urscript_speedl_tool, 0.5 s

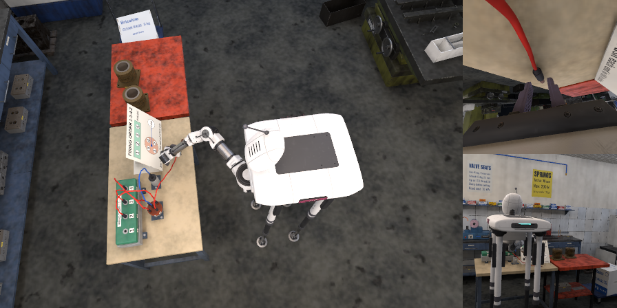R -441 1970 960, 18 71 68, -97 3 24, 30. Base. Camera 2018, -3 91 42, 100 3 0

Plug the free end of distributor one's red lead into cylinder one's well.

speedl(in_tool([0.008, -0.002, 0.068, -0.04, 0.02, -0.04]), a=5)
rq_move(204)
set_base([0.000, 0.000, 0.000])
